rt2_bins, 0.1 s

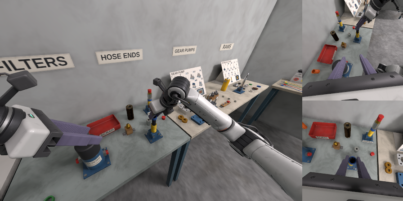R 552 -141 969, 51 16 -84, 30 -95 0, 31. L 409 110 1064, 41 -45 -79, -74 -67 0, 56. Base. Camera 156 -23 1329, 82 -21 -54, -25 -97 0

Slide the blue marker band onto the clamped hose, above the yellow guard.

0 128 128 121 128 128 128 255 128 128 128 128 128 128 143 128 128 128
